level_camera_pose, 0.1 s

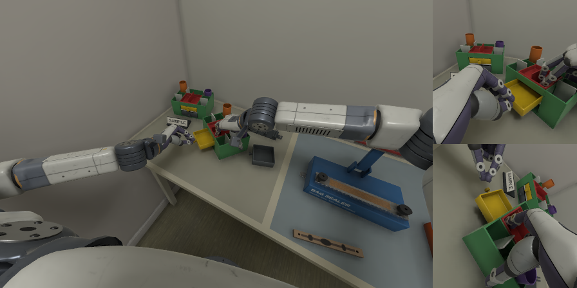R 50 448 416, 7 99 15, -76 -4 65, 96, tips 15 -10 124, 24 104 125, 6 103 125, -10 40 66, -22 39 60. L -102 442 406, 67 70 24, 8 25 -96, 0, tips 15 -43 124, 24 -51 125, 6 -52 125, -10 -40 61, -21 -39 56. Base. Head 14 49. Camera 535, 0 75 66, 100 0 0
R512612354507599515424496565096t500500500i500500500m500500500r500500500l500500500 L475611351567570524508525404000t500500500i500500500m500500500r500500500l500500500 B500500500 E500500

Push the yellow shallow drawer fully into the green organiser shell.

R513615354510599512424500565096i500499500m500495502 L476617351570565530522521405000t501496499i499503499m500501499r500499498l500499498
